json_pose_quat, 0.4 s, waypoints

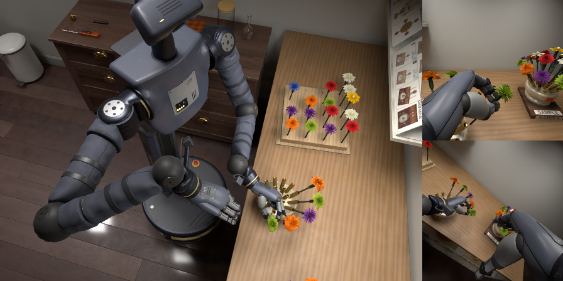R 442 -221 1240, 0 -1 -100, 87 49 0, 96, tips 15 -12 123, 21 106 124, 4 106 125, -13 107 122, -28 104 102. L 566 -66 1006, 56 -49 -67, -79 -55 -26, 4, tips 15 -38 124, 24 -58 125, 7 -56 125, -10 -43 56, -22 -42 51. Base. Camera 650 -461 2076, -36 40 -84, 75 66 -1
{"right": {"position": [0.442, -0.221, 1.240], "rotation": [0.002, 0.503, 0.864, -0.003], "gripper": 0.096, "thumb": [0.015, -0.012, 0.123], "index": [0.021, 0.106, 0.124], "middle": [0.004, 0.106, 0.125], "ring": [-0.013, 0.107, 0.122], "little": [-0.028, 0.104, 0.102]}, "left": {"position": [0.566, -0.066, 1.006], "rotation": [0.073, 0.785, -0.467, 0.400], "gripper": 0.004, "thumb": [0.015, -0.038, 0.124], "index": [0.024, -0.058, 0.125], "middle": [0.007, -0.056, 0.125], "ring": [-0.010, -0.043, 0.056], "little": [-0.022, -0.042, 0.051]}, "base": [0.000, 0.000, 0.000]}

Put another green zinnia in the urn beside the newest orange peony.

{"left": {"position": [0.564, -0.064, 1.003], "rotation": [0.072, 0.784, -0.469, 0.399], "gripper": 0.000, "thumb": [0.016, -0.048, 0.120], "index": [0.023, -0.055, 0.124], "middle": [0.006, -0.051, 0.122], "ring": [-0.011, -0.042, 0.057]}}
